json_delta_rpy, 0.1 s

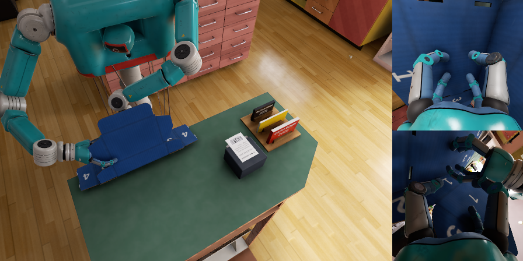R 432 -187 106, 16 92 -35, 1 36 93, 70, tips 0 -42 123, 42 0 123, 0 41 123, -39 0 123. L 411 -95 27, 54 3 -84, 55 75 38, 51, tips 0 35 123, 29 0 122, 0 -30 122, -35 0 124. Base. Camera 1003 -132 918, -53 26 -81, 43 90 1

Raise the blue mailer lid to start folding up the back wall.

{"right": {"position": {"x": 16.4, "y": 1.2, "z": 4.1}, "rotation": {"roll": 2.5, "pitch": 5.9, "yaw": -0.8}, "grip": 0.56}, "left": {"position": {"x": 1.1, "y": 0.8, "z": -1.2}, "rotation": {"roll": -0.4, "pitch": 4.4, "yaw": -0.3}, "grip": 0.51, "index": {"index_x": 2.0, "index_y": 0.0, "index_z": 0.0}, "middle": {"middle_x": 0.0, "middle_y": -1.1, "middle_z": 0.0}}}
